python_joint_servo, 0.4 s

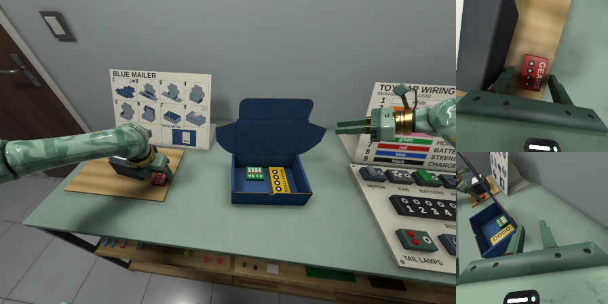R joints 73 51 -57 66 145 -74 -47, 645 -283 990, 36 79 -49, 91 -42 -1, 31. L joints 80 61 -89 110 90 -85 78, 489 303 833, 20 0 -98, 1 -100 0, 69. Torso joints 282. Base. Head 8 46. Camera 169 12 1319, 69 10 -72, 14 -99 0
right.servo_j([1.282, 0.891, -0.989, 1.154, 2.534, -1.297, -0.812])
right.gripper.move(0.031)
left.servo_j([1.394, 1.068, -1.547, 1.924, 1.576, -1.476, 1.363])
left.gripper.move(0.069)
torso.move(0.282)
base.move(0.000, 0.000, 0.000)
head.move(0.143, 0.798)

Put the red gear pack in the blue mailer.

right.servo_j([1.282, 0.890, -0.989, 1.153, 2.534, -1.297, -0.813])
left.servo_j([1.386, 1.068, -1.548, 1.924, 1.563, -1.466, 1.363])
left.gripper.move(0.064)
